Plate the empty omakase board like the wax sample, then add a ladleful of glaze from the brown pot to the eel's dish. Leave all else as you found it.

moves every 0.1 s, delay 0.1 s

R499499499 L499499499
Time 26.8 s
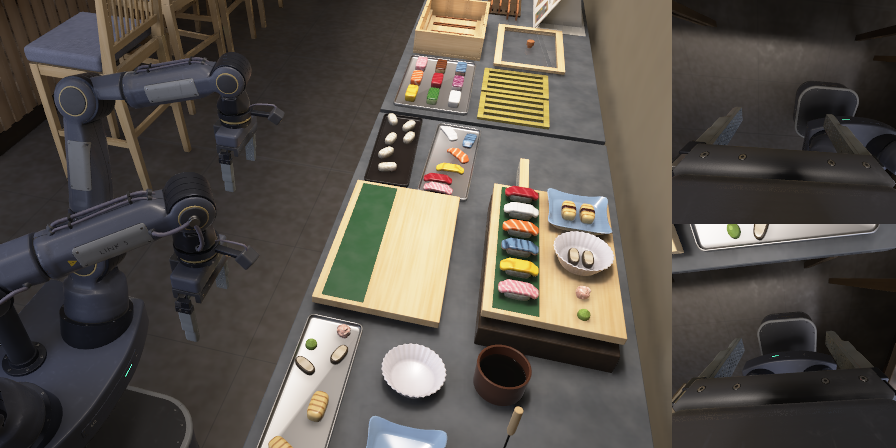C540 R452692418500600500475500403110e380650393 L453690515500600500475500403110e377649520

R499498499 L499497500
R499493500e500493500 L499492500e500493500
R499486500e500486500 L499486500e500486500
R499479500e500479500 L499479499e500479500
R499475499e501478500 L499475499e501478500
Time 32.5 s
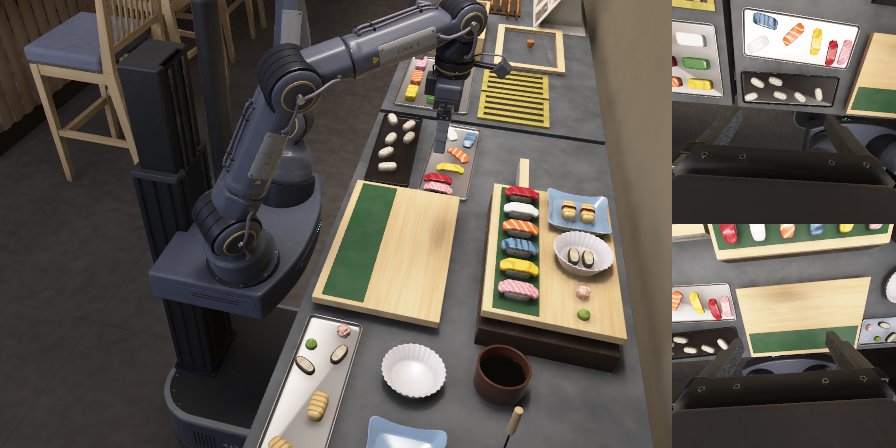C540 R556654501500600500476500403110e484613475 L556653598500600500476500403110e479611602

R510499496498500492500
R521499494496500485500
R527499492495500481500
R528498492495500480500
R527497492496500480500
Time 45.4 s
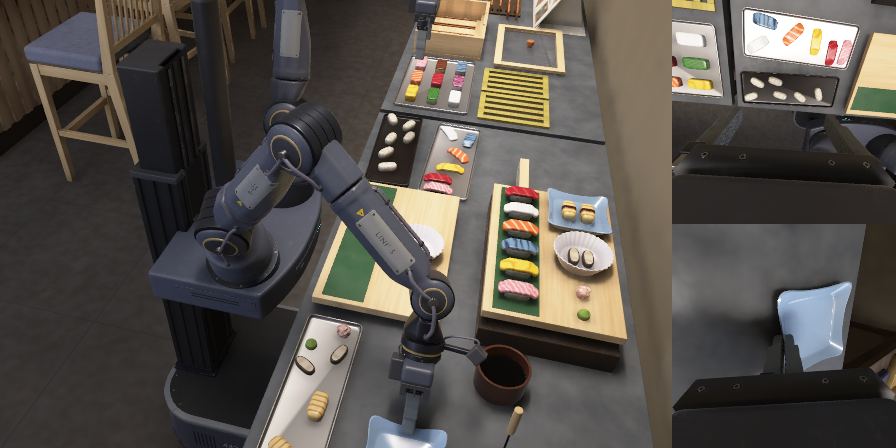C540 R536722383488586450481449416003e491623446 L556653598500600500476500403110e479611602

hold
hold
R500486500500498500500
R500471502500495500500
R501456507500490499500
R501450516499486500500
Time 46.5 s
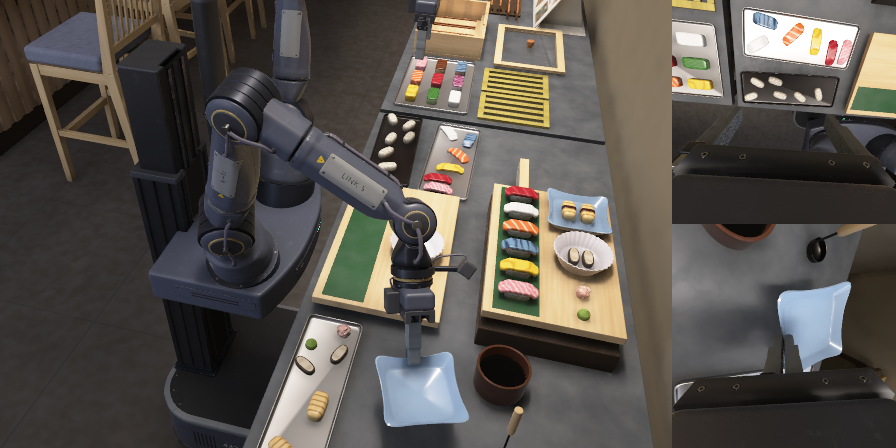C540 R537700403507586449510448415003e468612451 L556653598500600500476500403110e479611602

R503500560500483500500
R503499561500483500500
R502499560500482500500
R502499560500482500500
R502500560500483500500
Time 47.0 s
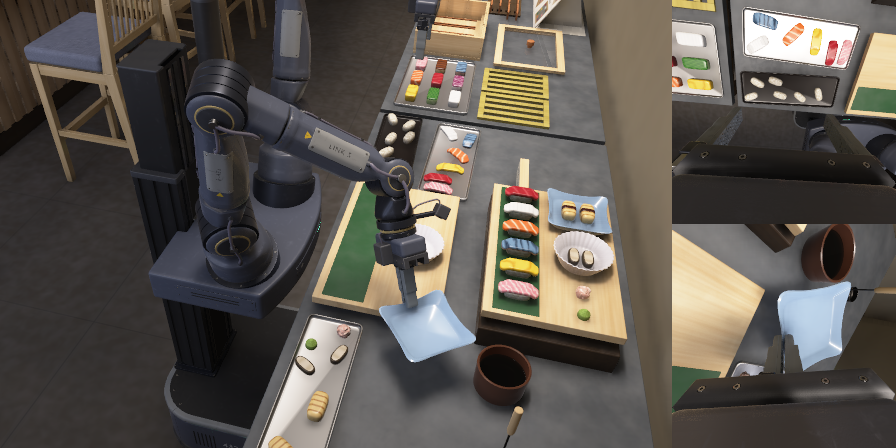C540 R539700434522585453536448422003e459610453 L556653598500600500476500403110e479611602

R502500560500483500500
R502500560500483500500
R502499561500482500500
R502499561500482500500
R502499561501482500500
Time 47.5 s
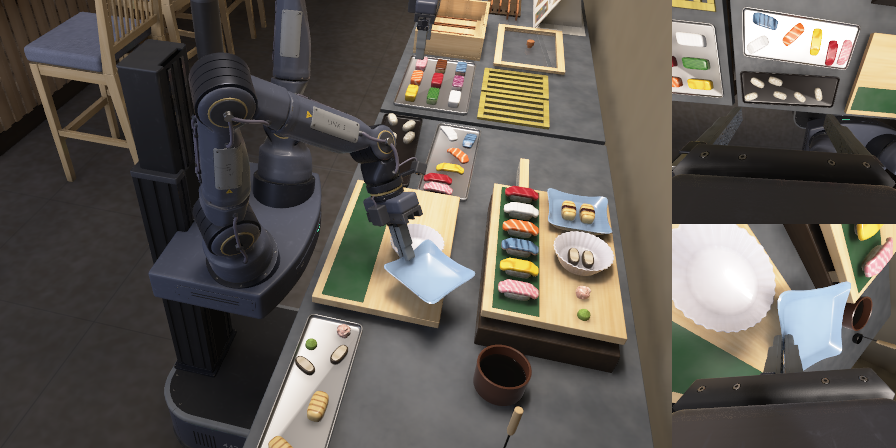C540 R540700465535585462558448437003e460609456 L556653598500600500476500403110e480611602

R502499562501483500500
R502499562500483500500
R501499561500483500500e512499522
R501499560500482500500
R501500559500482499500
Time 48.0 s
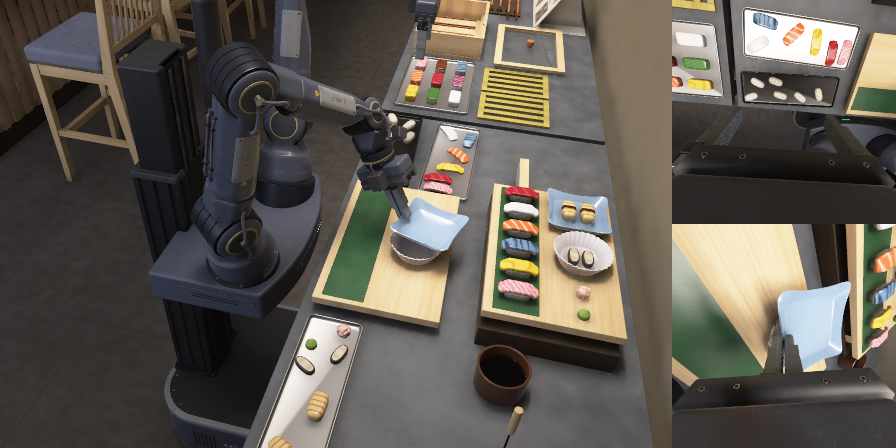C540 R541700497544586474575449457003e466608465 L556653598500600500477500403110e479611602

R501506554501484499500
R500513547501485499500
R500521531500488500500
R499525515500492500500
R499522504
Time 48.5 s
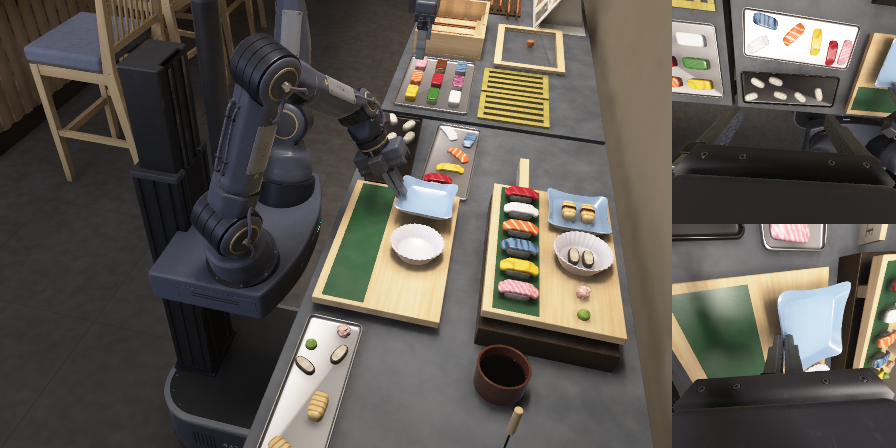C540 R542707520549586486583449478003e474610477 L556653598500600500476500403110e480611602

R499516500500499499513
R499507499
hold
hold
hold
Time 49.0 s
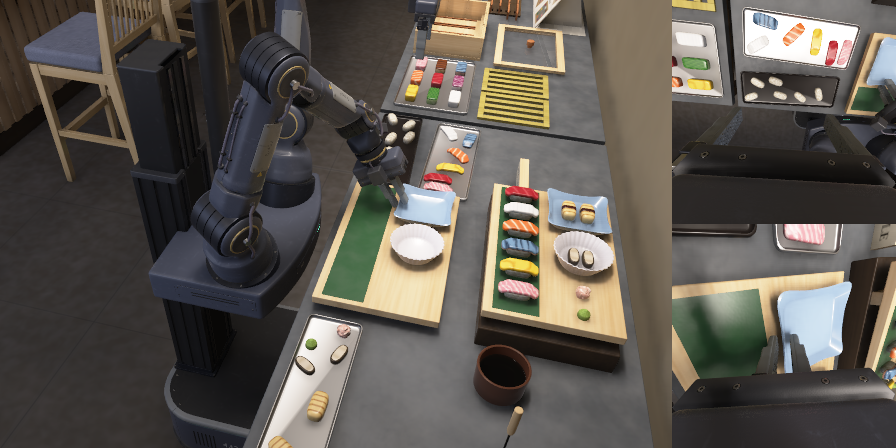C540 R542712521550586487583448480016e477611481 L556653598500600500476500403110e480611602

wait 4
R499499499
hold
hold
R491487501 L496510506500507500460
R484474501 L494522513500513500460
R478465492501503502500 L491530519500518500460
R478466478501506504500 L492531519500519499500
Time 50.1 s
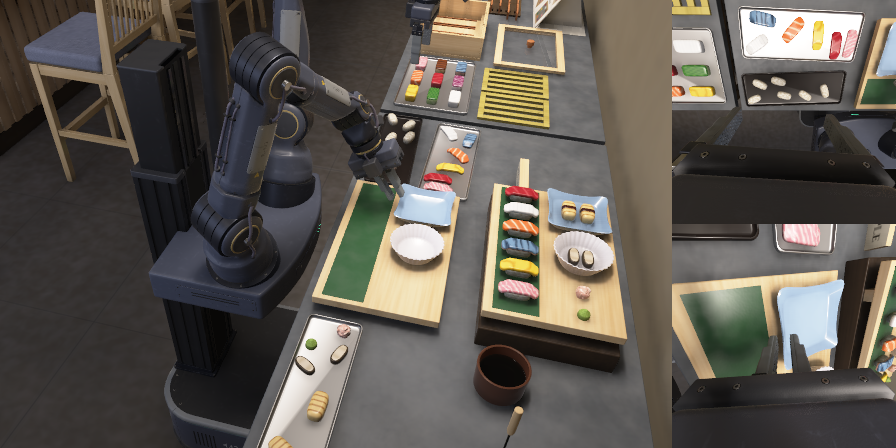C540 R538706521550586487583448479016e474609477 L554659602500600500465500406105e478611603

R482474461502508505500 L492532519500519500460
R487482449502510506500 L492533519500519500460
R490489442503511507500 L492532519500520500462
R492491442503511507500 L492532520501520499500
R492493440502511506500 L492533520501520499500
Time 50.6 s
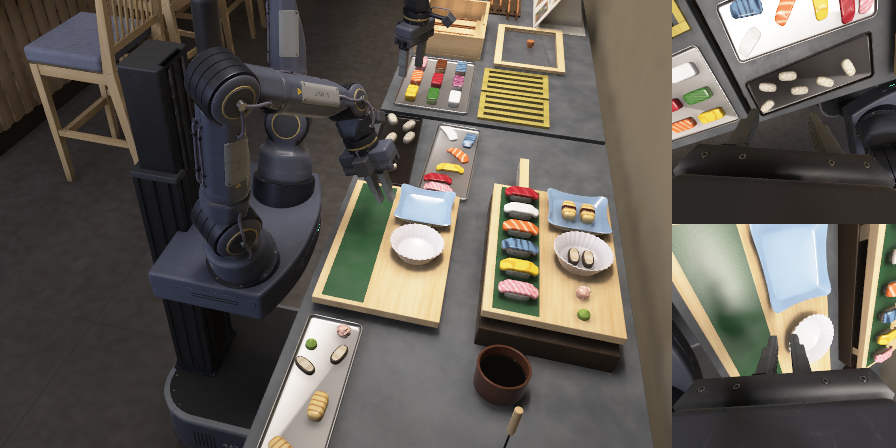C540 R531695498539591484583458464016e459608460 L551676612499600499435499424057e474611603

R493493442502511506500 L492532520500519500500
R493493442503511506500 L492532520500519500500
R493493443503511505500 L492532520500519500500
R493493442503511505500 L492532520500520499500
R493493443504511505500 L493532520501520499500
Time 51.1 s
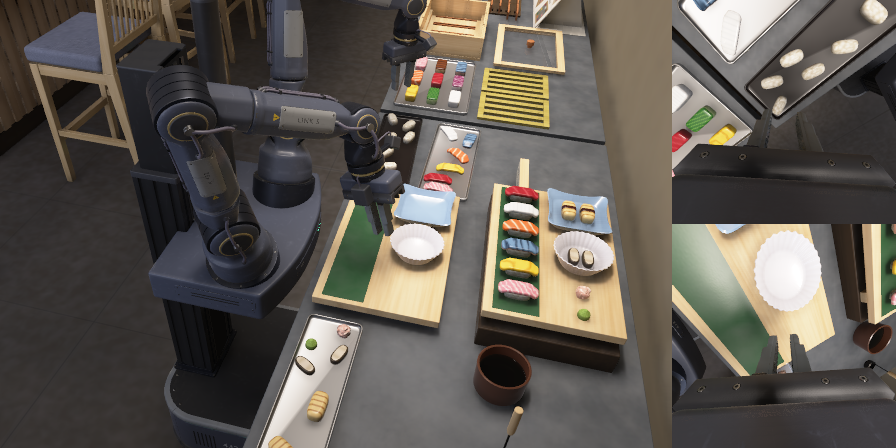C540 R528692469526595483578469446016e446611449 L547693623499600499413499450032e475611602

R493492443504511506500 L493531519501519500500
R493492443504511505500 L493528517500517500500
R494492442504511505500 L495518511500511500500
R493493443504511505500
R493493443504511505500
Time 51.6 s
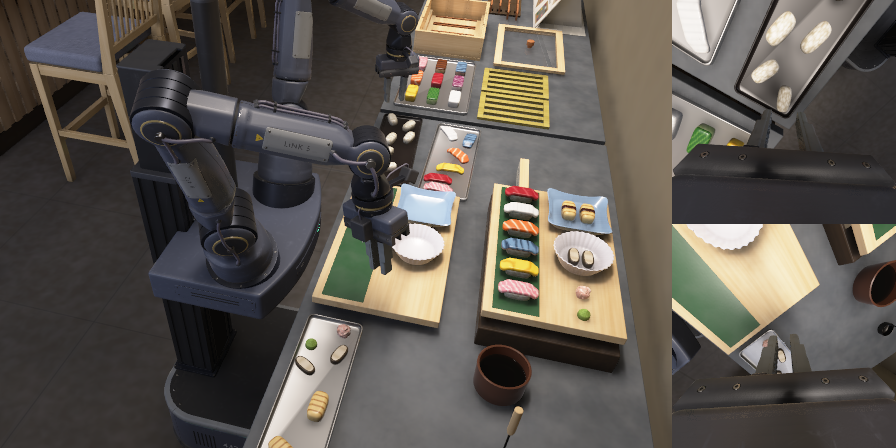C540 R525688440514598487569481430016e440612447 L544706630500600500403500475032e481611602

R493493443504511504500
R494493445505511504500
R494492443505511504500
R494493444505511504500
R494493447505510503500
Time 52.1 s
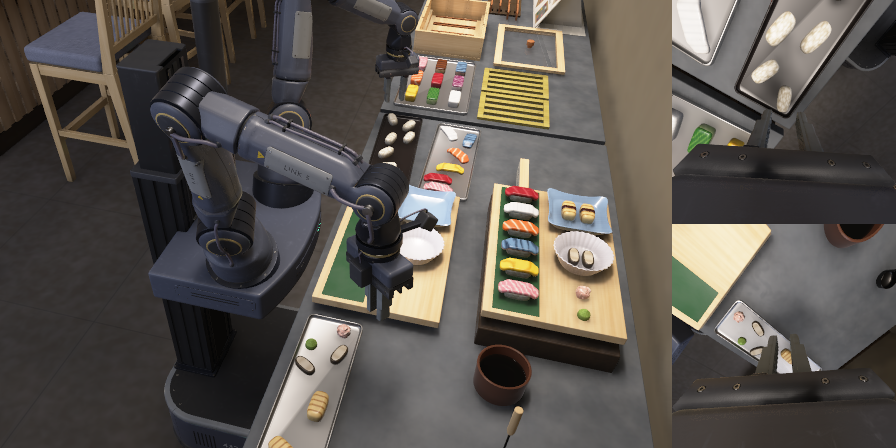C540 R522684411504600494555493417016e449611448 L545706630500600500403500475032e481611602

R495494454504509502500
R496495463503507502500e529505495
R497497478
R499498491500502500500
hold
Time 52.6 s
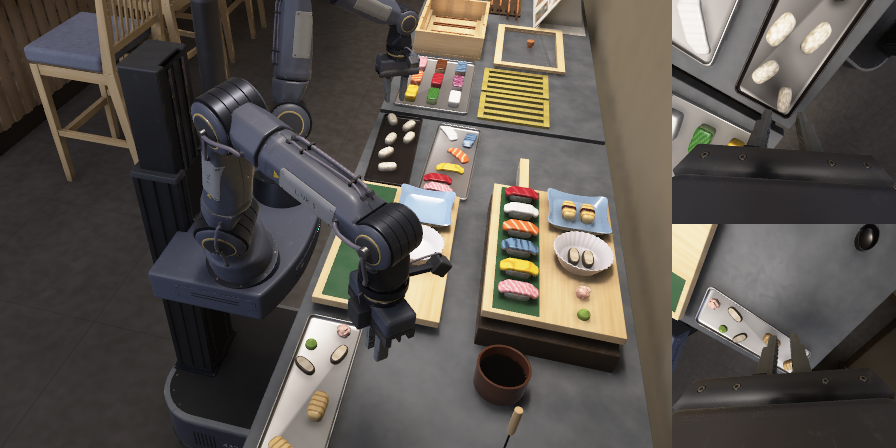C540 R521682392500600500545500411016e464613445 L545706630500600500403500475032e481611602

hold
hold
hold
R499500502
hold
hold
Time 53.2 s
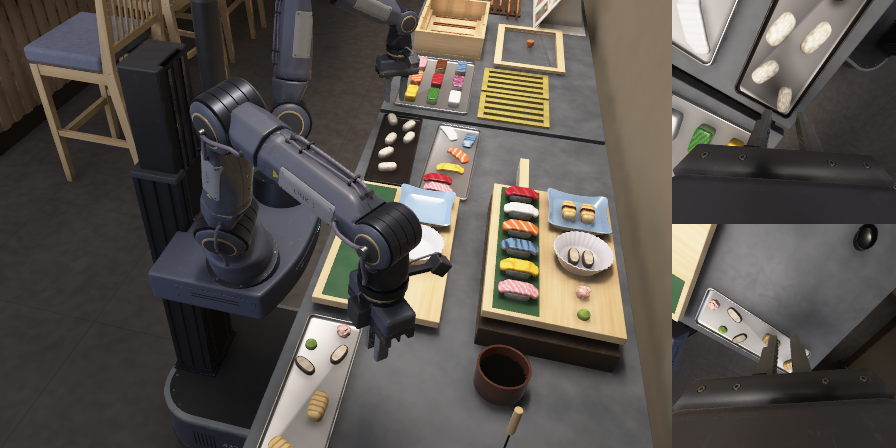C540 R521682393501600500544500410016e464613446 L545706630500600500403500475032e481611602

hold
L500512498500505500500
L500525496500509500500
L499531497500508500500
L499527499500504499500
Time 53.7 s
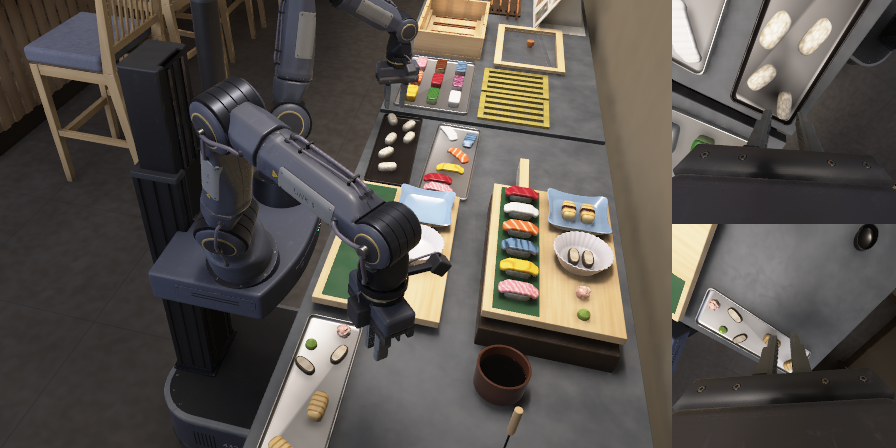C540 R521682393501600500544500410016e464613446 L545713629500600500402500483032e484612602

L499521500
L499515500
L499508500500500500500
hold
hold
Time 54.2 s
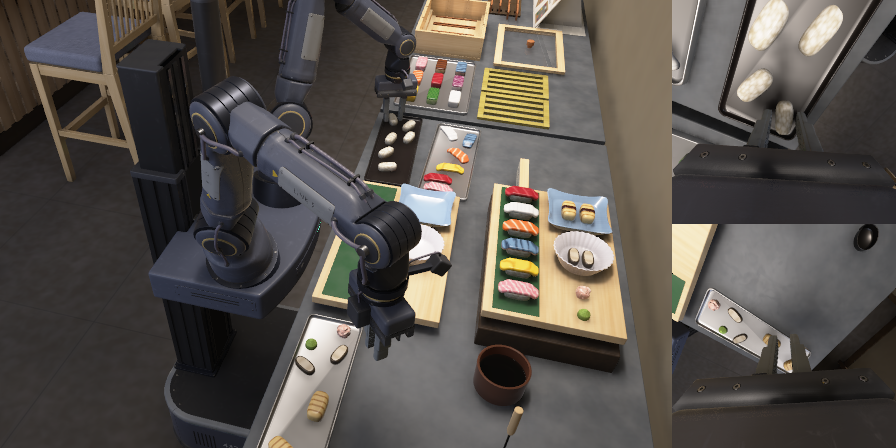C540 R521682393501600500544500410016e464613446 L545721629500600500401500485032e490613603

L499499500500500500487
hold
hold
hold
hold
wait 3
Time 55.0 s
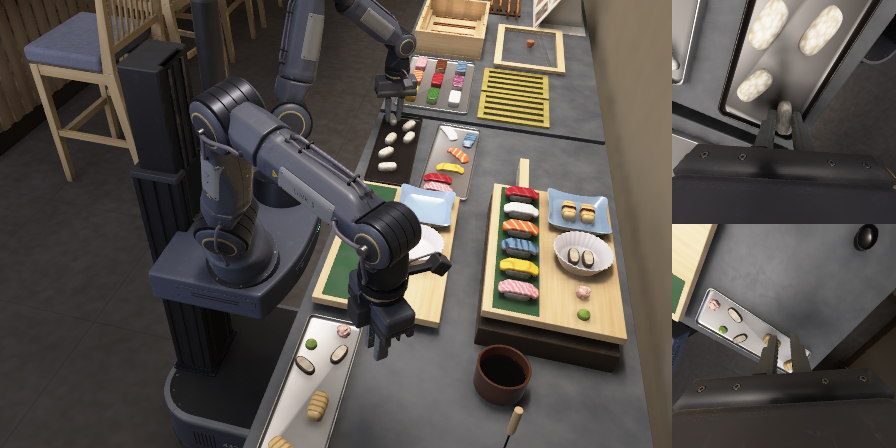C540 R521682393501600500544500410016e464613446 L545721629500600500401500485020e490613603

hold
hold
hold
L499499501
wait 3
L499487499500498500500
L498474496500496500500
L496465485500491499500
L494464472500486500500
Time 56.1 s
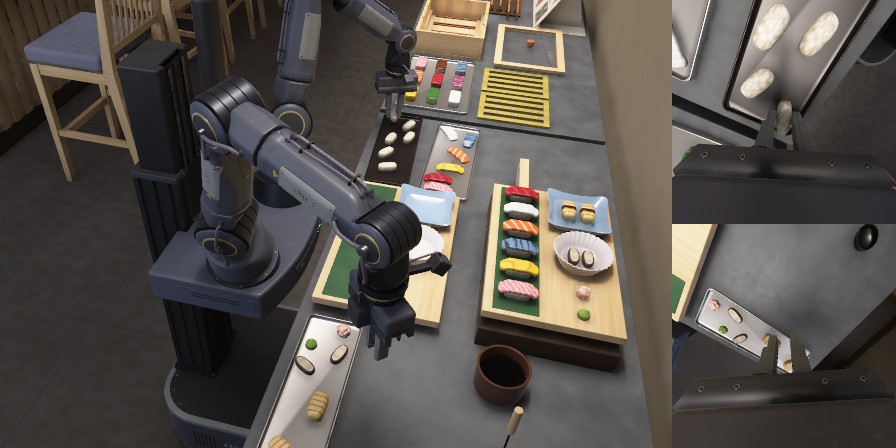C540 R521682393501600500544500410016e464613446 L545716629500600500402500482020e486612603

L492471459500483500500
L491480452500483500500
L490489447499482500500
L490494446499482500500
L490498445499482501500
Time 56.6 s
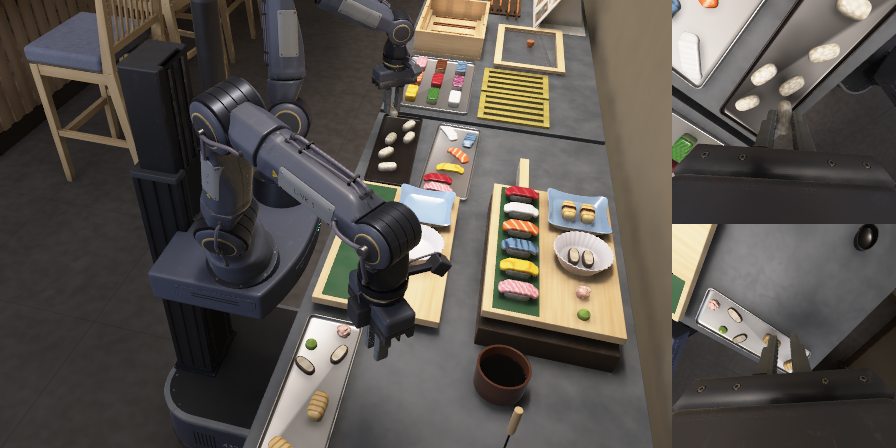C540 R521682393501600500544500410016e464613446 L541703608501600500410501456020e470611603

L490499444500482501500
L490500444500482500500
L490500445499482500500
L490500445499482500500
L490500444499482500500
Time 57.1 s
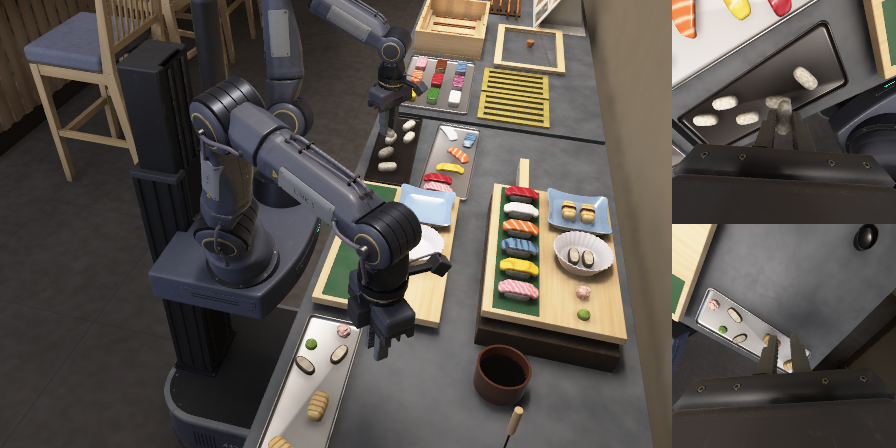C540 R521682393501600500544500410016e464613446 L537703580500600501428501430020e469612604

L490500445499482500500
L490501444499482500500
L490501444499482500500
L490502445499482500500
L491505450499483500500
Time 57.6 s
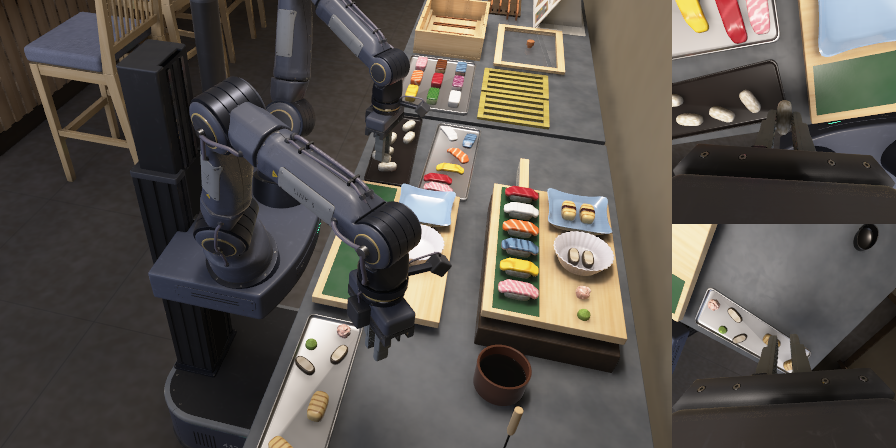C540 R521682393501600500544500410016e464613446 L532703552500600501454501411020e482611602

L491509455499485500500
L494514468499489500500
L496517482499493500500
L498517493499496500500
L499513499499498500512
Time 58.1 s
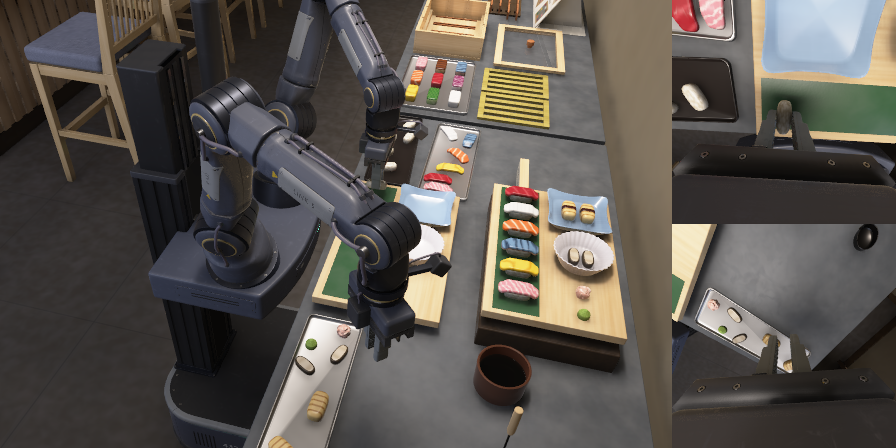C540 R521682392501600500544500410016e463613446 L529709532500600501474501403020e498612593

L499507501
L500502501
hold
hold
hold
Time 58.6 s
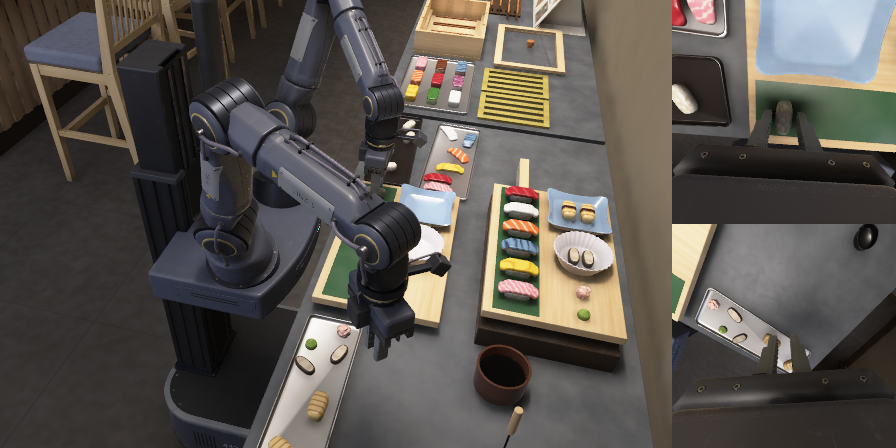C540 R521682392501600500544500410016e463613446 L529712531500600500476500403032e500612591

hold
L501487506500498500500
L503476514500494500500
L508476531500488500500
L513486547500484500500
L516493557500482500500
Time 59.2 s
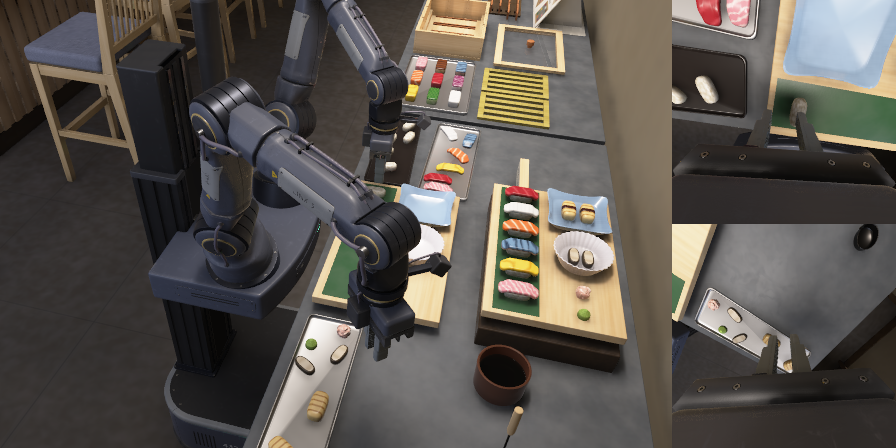C540 R521682392501600500544500410016e463613446 L531705540500600500487500401032e493611596

L517496558500481500500
L517498556500481500500
L517499557501481500500
L517500557501481499500
L517500558501480499500
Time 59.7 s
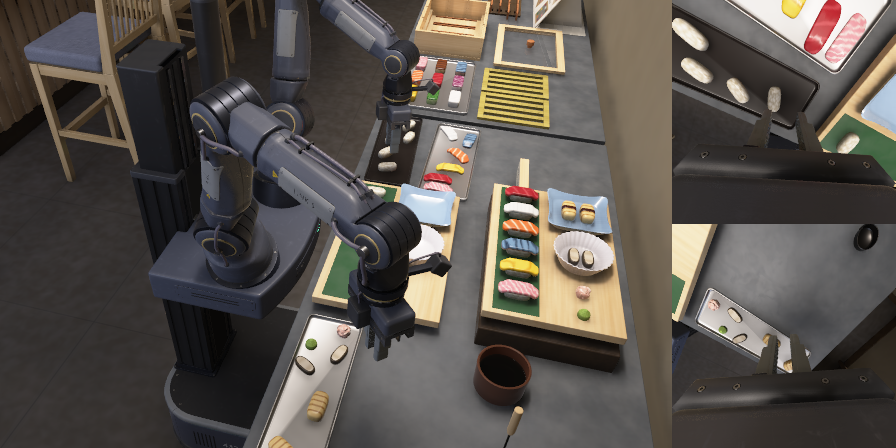C540 R521682392501600500544500410016e464613446 L540704569500600500520500402032e479611603

L516500557501481500500
L517501558501481500500
L517502558500481500500
L516503556500481499500
L516505555501482499500
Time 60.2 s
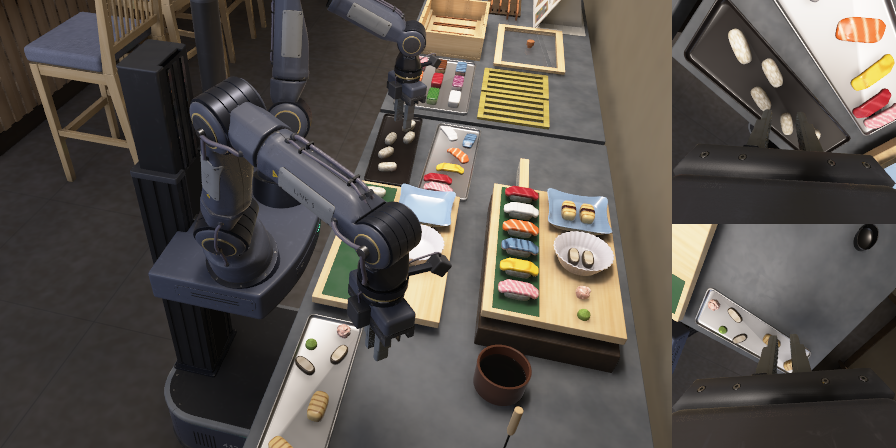C540 R521682393501600500544500410016e464613446 L548704598500600499552500415032e478611602

L516506553501483500500
L514506546501484500500
L511506538500487500500
L506504522500492499500
hold
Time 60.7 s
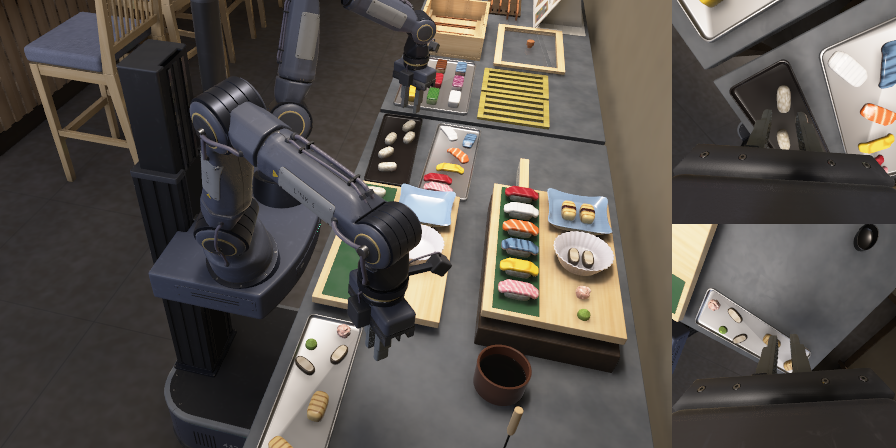C540 R521682393501600500544500410016e464613446 L556707621500600500573500432032e488612603

L499499501
hold
L499502499
L499513497500497500500
L499524495501495501500
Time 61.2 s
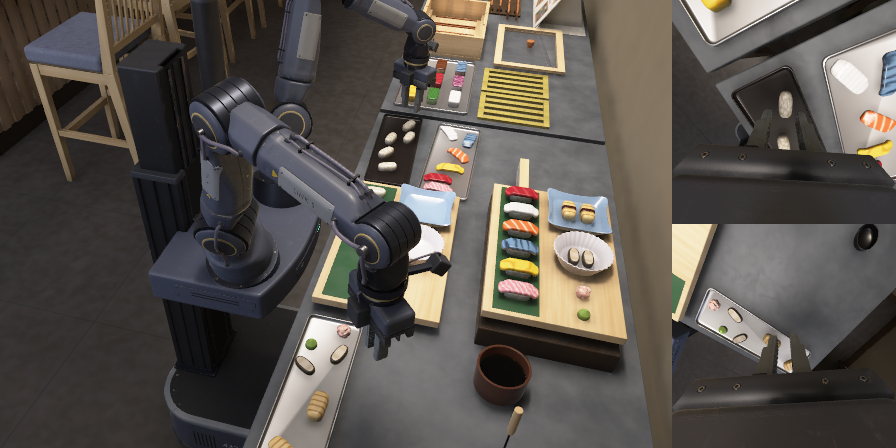C540 R521682393501600500544500410016e463613446 L556708622500600500574500433032e489613603

L498528497501495501500
L499527498
L499521500
L499515500
L499508501
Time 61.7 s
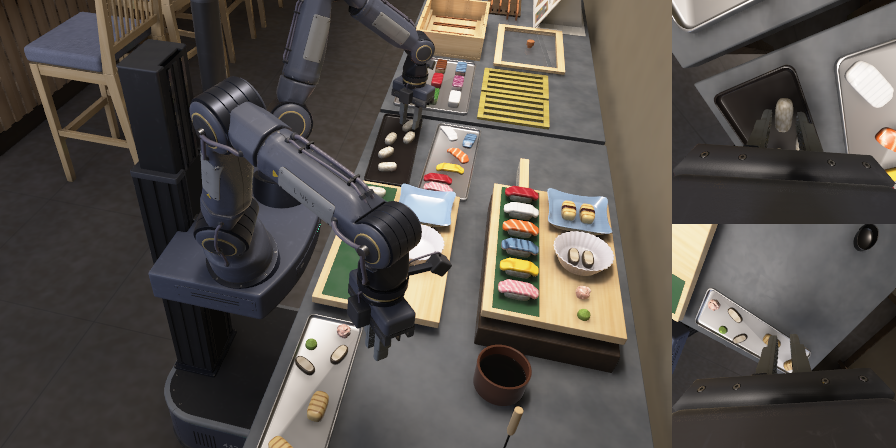C540 R521682393501600500544500410016e464613446 L556721621499600501578501437032e496614604

hold
hold
L499499500500500499487
hold
hold
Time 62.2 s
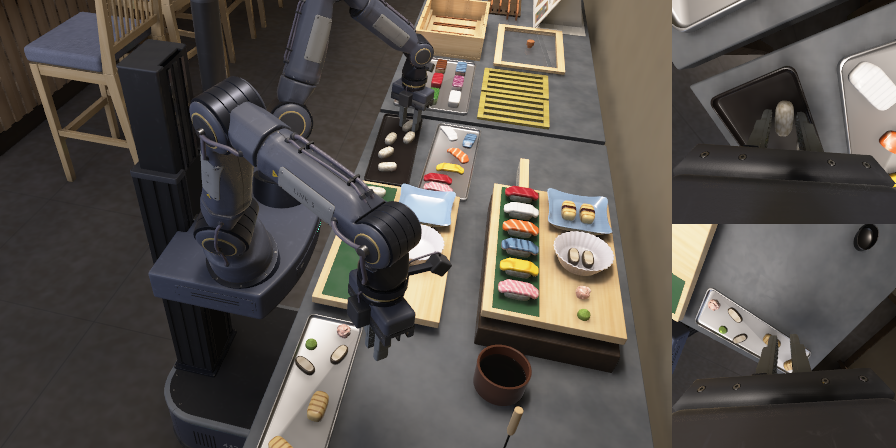C540 R521682393501600500544500410016e463613446 L556723621500600501578501437032e497615604

hold
hold
hold
hold
L499486499500502500500
L498472496500504500500
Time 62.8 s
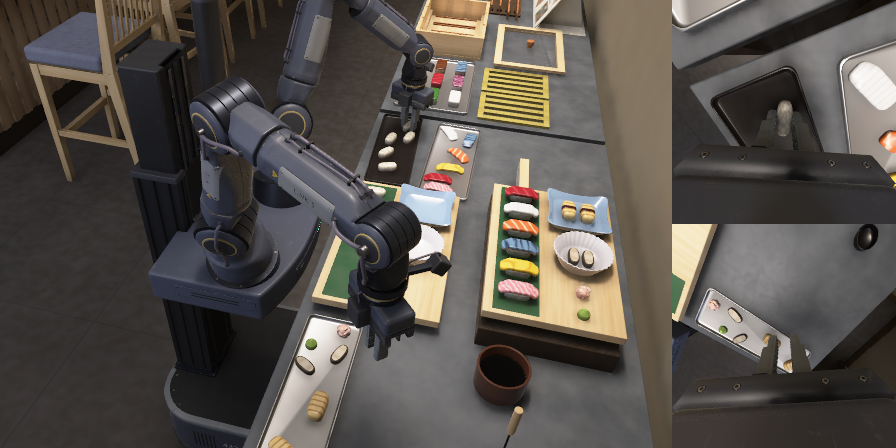C540 R521682393501600500544500410016e464613446 L556723621500600501578500437020e497615604

L494462483500509500500
L490462468500514500500
L486470454500517500500
L483481447500517500500
L483491445499516501500
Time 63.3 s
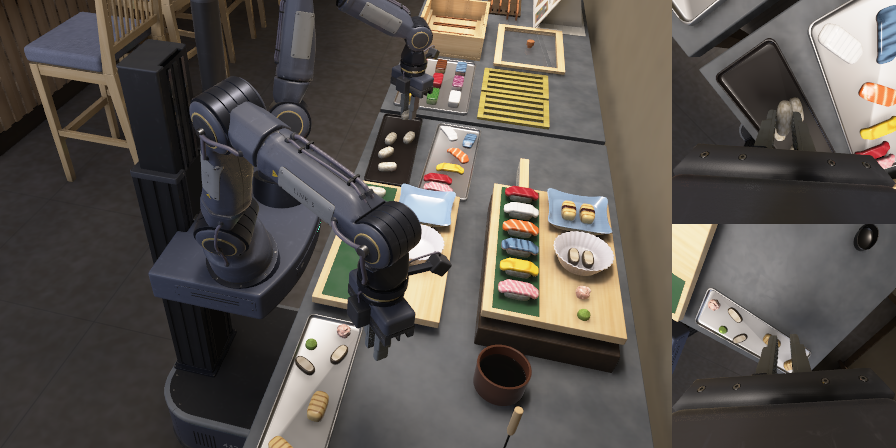C540 R521682393501600500544500410016e464613446 L552707609501600501565500424020e483611602

L483496444499517501500
L482499444500517500500
L481499442500517500500
L482499443499516500500
L482500442499517501500
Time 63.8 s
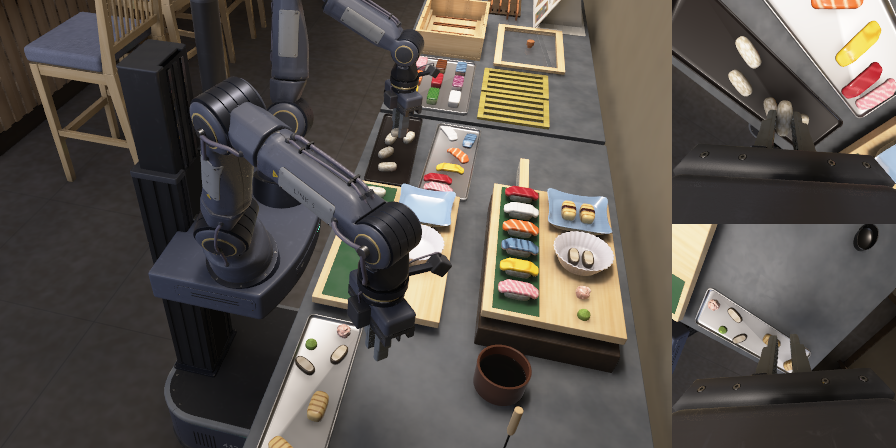C540 R521682393501600500544500410016e464613446 L544704581501600502540501409020e477611603

L482500443499517500500
L483500444499516500500
L482500442499517500500
L483500443499517501500
L482500442499517500500
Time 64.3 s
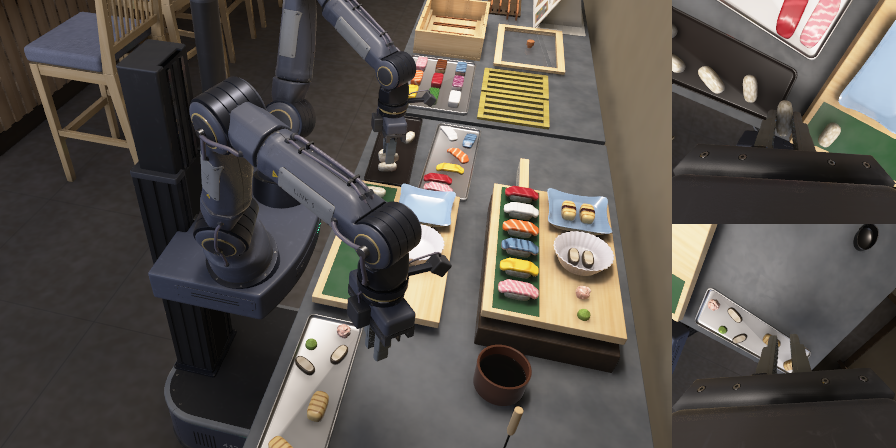C540 R521682393501600500544500410016e464613446 L535704551501600501512501401020e486611600

L483501444499516500500
L483504448499515500500
L485508452499514500500
L489513463499512500500
L493517478500508500500
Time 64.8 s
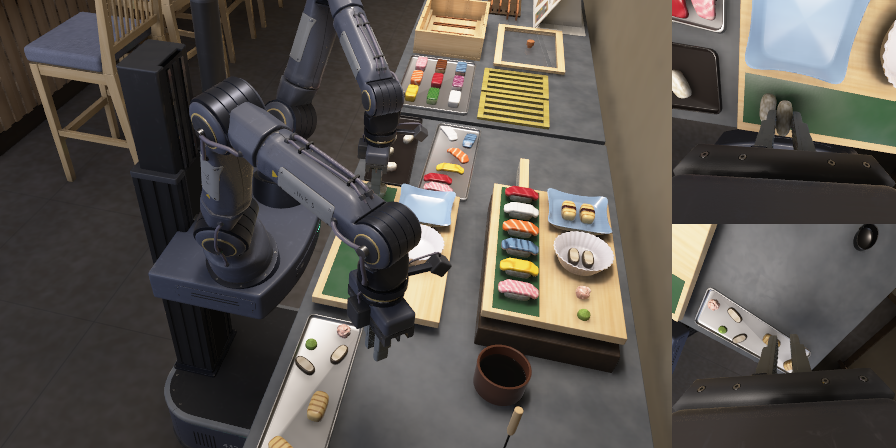C540 R521682392501600500544500410016e463613446 L527706523501600501483501401020e502612588

L496518490
L498515498499502500512
L499508501
L500502502500500500500
L500500501
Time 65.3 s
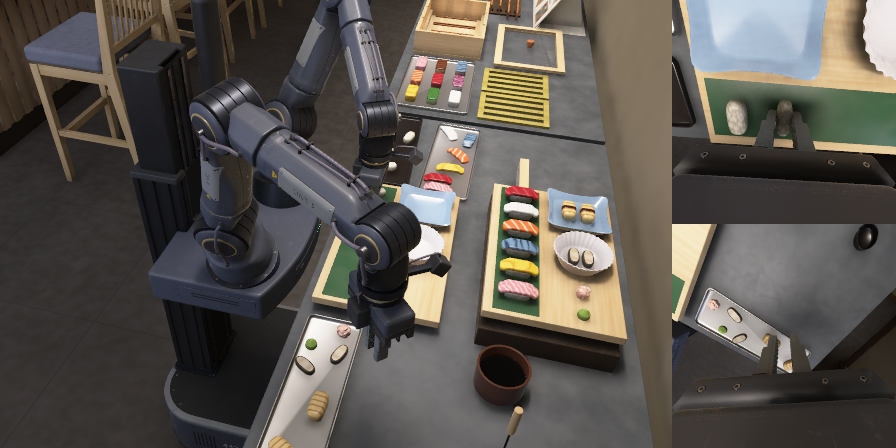C540 R521682392501600500544500410016e463613446 L525714517500600500475500403020e508613581

hold
hold
L499499501
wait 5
L500499502
hold
hold
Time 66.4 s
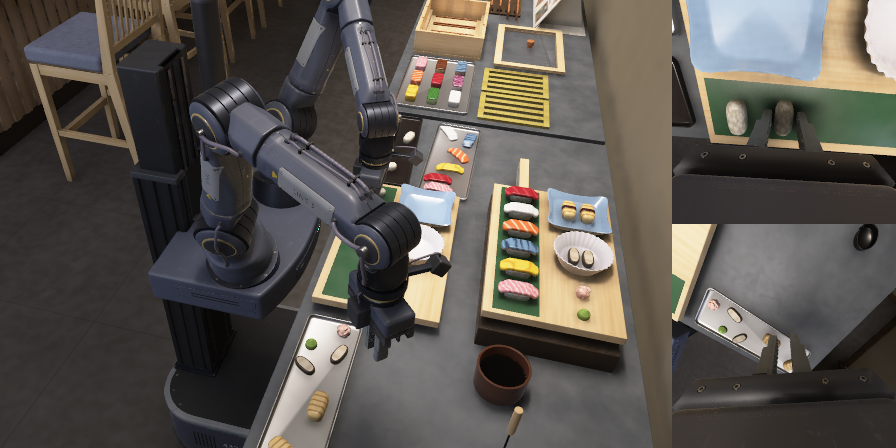C540 R521682392501600500544500410016e463613446 L525714517500600501476501403032e508613581

hold
L500486504500498500500
L502474509500495500500
L507474524499488500500
L513484539499483500500
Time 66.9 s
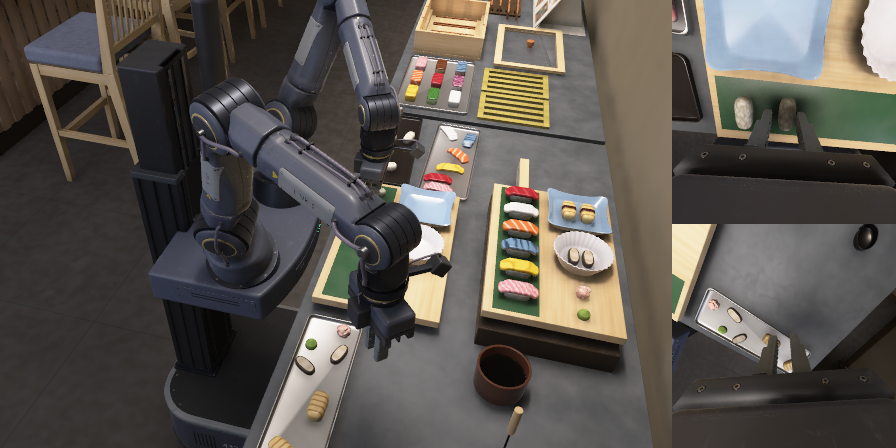C540 R521682392501600500544500410016e463613446 L526709518500600501479501402032e505612584

L516492548500480500500
L515497549501479500500
L515499548500480500500
L516500550500479500500
L516500549500480500500
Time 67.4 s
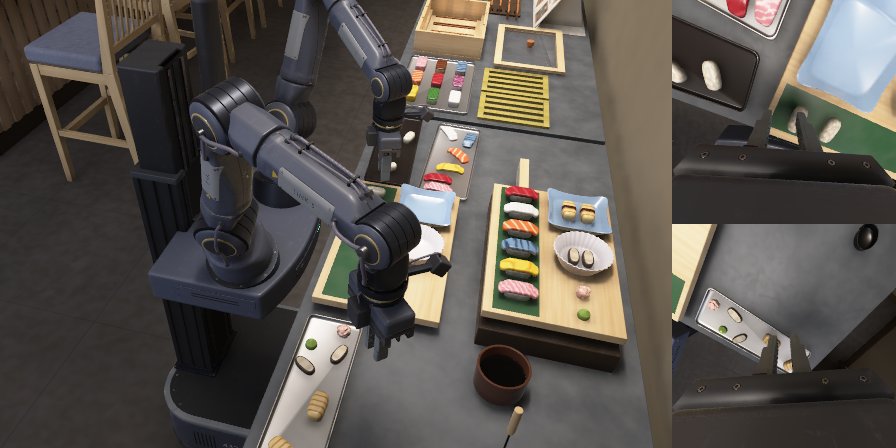C540 R521682392501600500544500410016e464613446 L533704541500600500512500401032e491611597

L515501548501480500500
L515501548501480500500
L516501549501479500500
L516501550500479499500
L517501550500479499500
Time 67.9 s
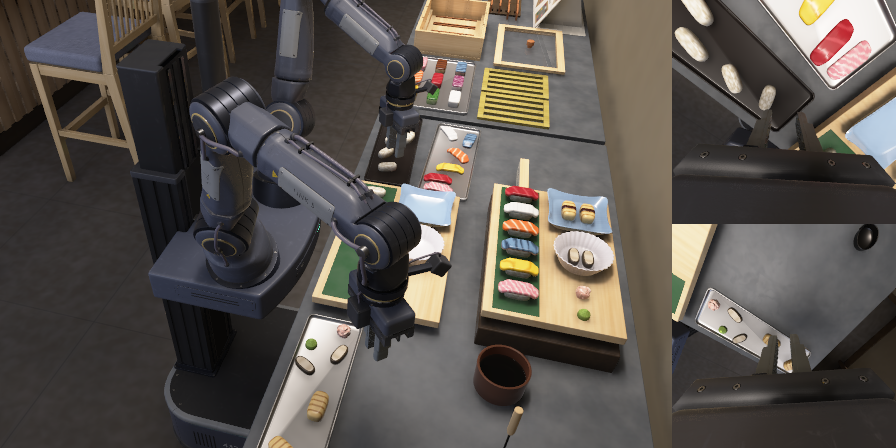C540 R521682393501600500544500410016e464613446 L542705565500600500547500412032e482611602

L516501548500480500500
L516501549501479500500
L515501549501480500500
L515501549501480499500
L514501543500482500500
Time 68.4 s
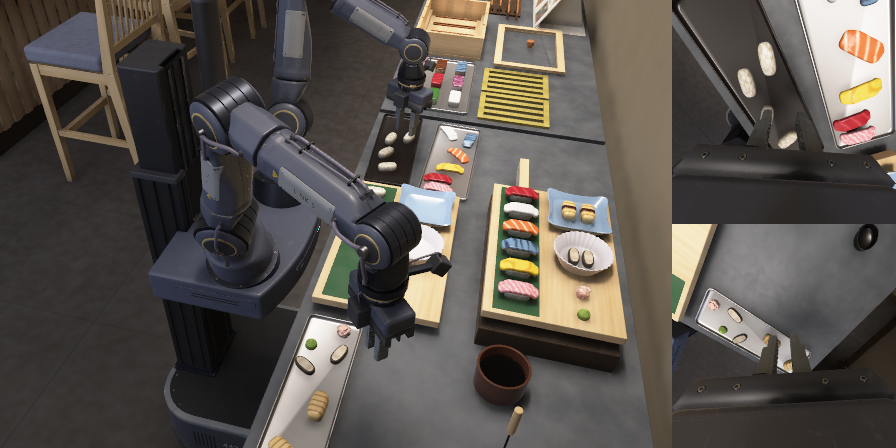C540 R521682393501600500544500410016e464613446 L550706591500600500576500435032e481611602

L512501537500484500500
L507500523500490500500
L502499509
hold
hold
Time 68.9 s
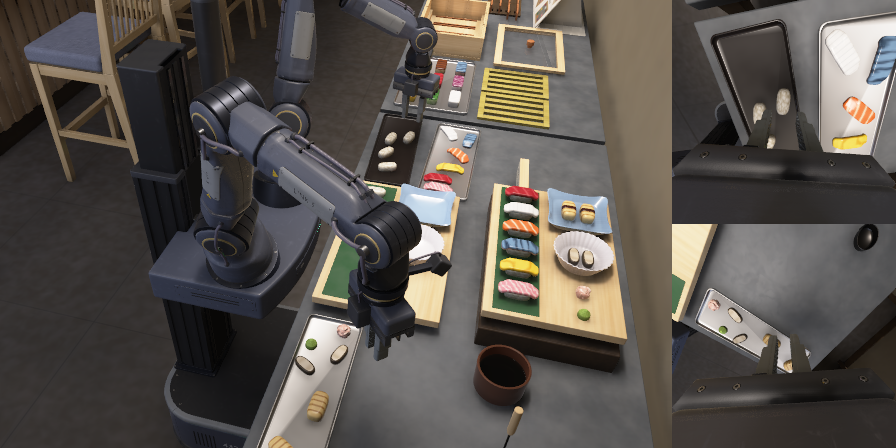C540 R521682393501600500544500410016e464613446 L555706606500600500588500453032e486612602

hold
L499500500
hold
L499500499
hold
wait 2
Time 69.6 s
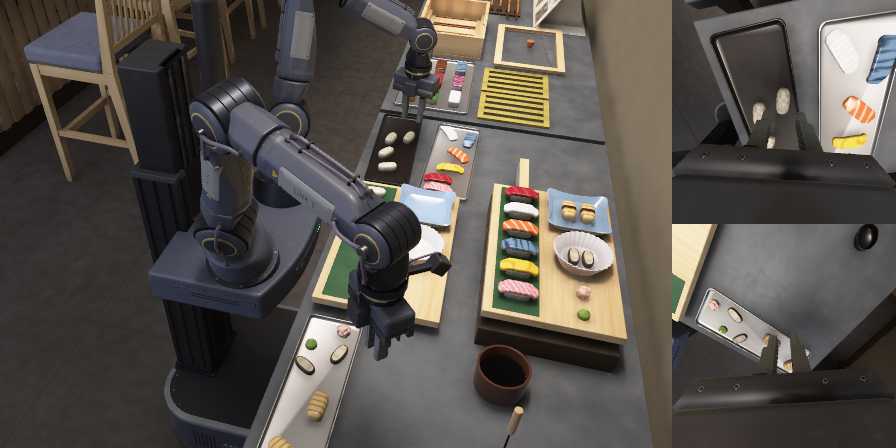C540 R521682393501600500544500410016e464613446 L555706605500600500588500453032e486612602

L498512501500501499500
L498525501500502499500
L498531501
L499526501
L498521501
